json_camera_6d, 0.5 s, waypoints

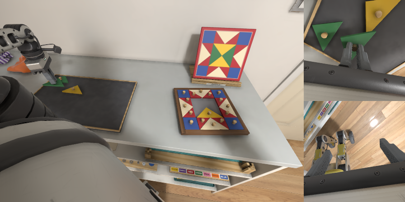R 378 187 79, 0 68 74, 78 46 -43, 110. L -478 -101 603, -1 67 74, 30 71 -64, 12. Base. Head 39 47. Camera 1244, 0 -68 -74
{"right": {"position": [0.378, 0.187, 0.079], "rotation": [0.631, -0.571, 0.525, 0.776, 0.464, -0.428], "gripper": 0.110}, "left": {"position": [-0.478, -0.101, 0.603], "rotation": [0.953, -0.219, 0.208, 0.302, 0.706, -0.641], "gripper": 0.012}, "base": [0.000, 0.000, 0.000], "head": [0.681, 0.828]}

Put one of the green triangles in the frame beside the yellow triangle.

{"right": {"position": [0.378, 0.187, 0.079], "rotation": [0.631, -0.571, 0.525, 0.776, 0.465, -0.427], "gripper": 0.110}, "left": {"position": [-0.274, -0.083, 0.572], "rotation": [0.732, -0.500, 0.463, 0.681, 0.542, -0.492], "gripper": 0.000}, "base": [0.000, 0.000, 0.000], "head": [0.680, 0.828]}
